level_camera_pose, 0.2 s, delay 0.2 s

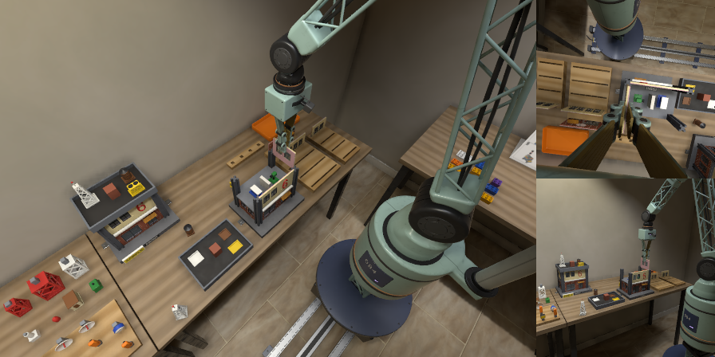R 62 678 650, 0 100 0, -71 0 -70, 5. Base. Camera 930, 1 80 60, 100 -1 0
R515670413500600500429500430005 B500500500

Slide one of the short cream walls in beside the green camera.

R515672413500600500429500430000
